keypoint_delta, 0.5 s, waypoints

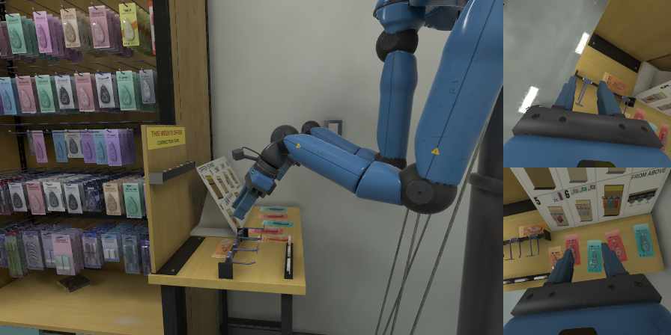R 108 199 1116, -57 82 9, 15 0 99, 52. L -39 218 717, -55 83 7, -10 -15 98, 40. Base. Camera 410, 0 14 99, 100 2 0

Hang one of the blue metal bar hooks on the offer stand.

R500500500 L502501519511506503482488502 B500500500
